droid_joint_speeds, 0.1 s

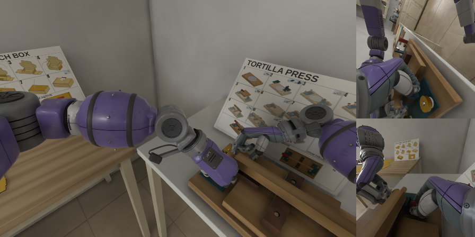R joints 92 33 -63 63 120 -77 -27, 535 -76 59, -55 38 -74, 52 85 5, 6, tips 15 32 124, 15 62 125, 6 44 73, -10 41 64. L joints 109 40 -94 111 98 -40 -69, 455 -28 58, 42 -26 -87, 53 85 0, 0, tips 15 -41 123, 18 -53 126, 6 -44 68, -10 -41 60. Torso joints 409. Base. Camera 178 22 445, 78 20 -59, 25 -97 0

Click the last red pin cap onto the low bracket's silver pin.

[0.00, 0.00, 0.00, 0.00, 0.00, 0.00, 0.00, 1.00, 0.002, 0.011, 0.000, 0.000, -0.011, -0.010, 0.000, 0.002, -0.015, 0.000, 0.006, -0.017, 0.00, 0.00, 0.00, 0.00, 0.00, 0.00, 0.00, 1.00, 0.000, 0.000, 0.000, 0.000, 0.000, 0.000, 0.000, 0.000, 0.000, 0.000, 0.000, 0.000, 0.000, 0.000, 0.000, 0.00]
